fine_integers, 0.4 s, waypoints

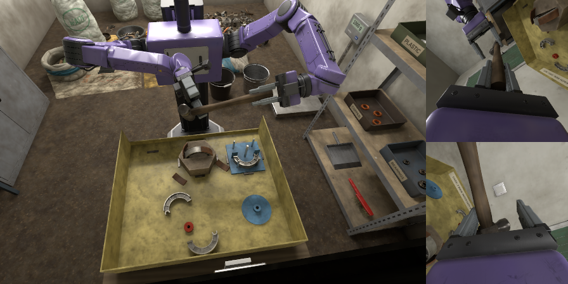R 555 24 317, 96 26 6, 0 -22 98, 82. L 558 193 328, -1 -97 -22, 70 15 -70, 25. Base. Camera 991 15 756, -56 7 -83, 12 99 0
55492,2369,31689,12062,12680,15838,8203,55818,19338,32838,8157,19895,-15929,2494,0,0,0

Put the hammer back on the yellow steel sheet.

55154,2145,29390,11829,12974,16111,679,55834,19611,33104,10274,17826,-14268,1585,-24,0,6
